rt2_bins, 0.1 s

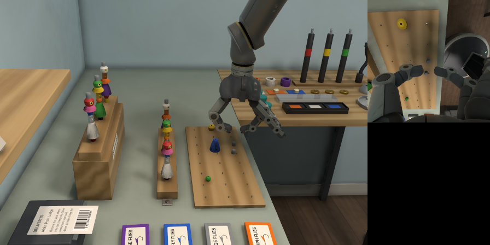R 490 -89 49, 0 0 -100, -96 -27 0, 22, tips 0 -24 158, 30 124 157, 0 22 160, -30 124 157. Camera 370 827 538, 26 -85 -45, -95 -30 2

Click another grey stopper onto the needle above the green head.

0 128 128 126 128 128 128 220 128 128 128 128 128 128 128 127 127 128 128 128
